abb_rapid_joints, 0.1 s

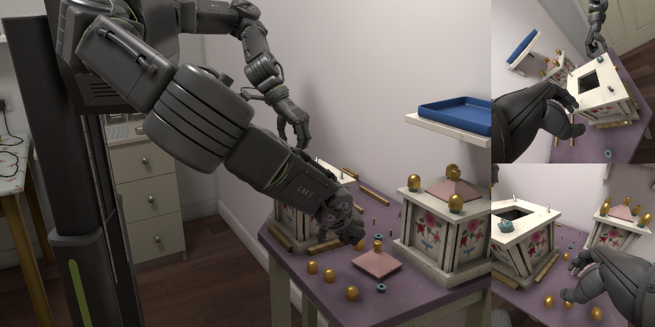R joints 72 52 -115 98 100 -12 9, 448 -139 94, -29 40 -87, 87 49 -6, 33, tips 12 17 105, 20 62 105, 5 62 105, -8 34 56, -17 33 50. L joints 84 59 -117 136 29 -47 62, 384 125 191, 1 0 -100, -78 63 -1, 28, tips 12 -19 104, 20 -60 105, 6 -59 106, -8 -34 55, -18 -33 50. Torso joints 849. Base. Camera 352 -877 555, -8 92 -37, 100 6 -6
T_ROB_R: MoveAbsJ [71.6,52.2,-115.4,97.8,100.0,-12.2,9.2], vmax, fine, tool0;
T_ROB_R: g_MoveTo 32.6;
T_ROB_R: Set_thumb [12.2,16.5,104.8];
T_ROB_R: Set_index [19.9,61.8,105.4];
T_ROB_R: Set_middle [5.3,61.6,104.9];
T_ROB_R: Set_ring [-8.0,34.1,55.8];
T_ROB_R: Set_little [-17.5,33.2,50.1];
T_ROB_L: MoveAbsJ [84.2,58.8,-117.2,135.5,28.7,-47.1,62.2], vmax, fine, tool0;
T_ROB_L: g_MoveTo 27.8;
T_ROB_L: Set_thumb [12.3,-19.1,104.4];
T_ROB_L: Set_index [19.8,-59.5,105.3];
T_ROB_L: Set_middle [5.7,-59.5,105.7];
T_ROB_L: Set_ring [-8.5,-34.3,55.4];
T_ROB_L: Set_little [-18.2,-32.8,49.9];
Set_torso [849.3];
Set_base [0.0,0.0,0.0];

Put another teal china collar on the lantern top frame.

T_ROB_R: MoveAbsJ [71.5,52.2,-115.3,97.7,100.2,-12.3,9.0], vmax, fine, tool0;
T_ROB_R: g_MoveTo 32.9;
T_ROB_R: Set_thumb [12.3,16.5,104.8];
T_ROB_R: Set_index [19.7,62.3,105.4];
T_ROB_R: Set_middle [5.3,61.5,104.9];
T_ROB_R: Set_little [-17.3,33.2,50.2];
T_ROB_L: MoveAbsJ [78.7,64.5,-120.7,129.0,23.3,-36.1,57.0], vmax, fine, tool0;
T_ROB_L: g_MoveTo 27.6;
T_ROB_L: Set_thumb [12.4,-18.6,104.4];
T_ROB_L: Set_index [19.8,-60.0,105.3];
T_ROB_L: Set_ring [-8.5,-34.3,55.5];
T_ROB_L: Set_little [-17.5,-32.7,49.1];
Set_base [0.0,0.1,0.0];
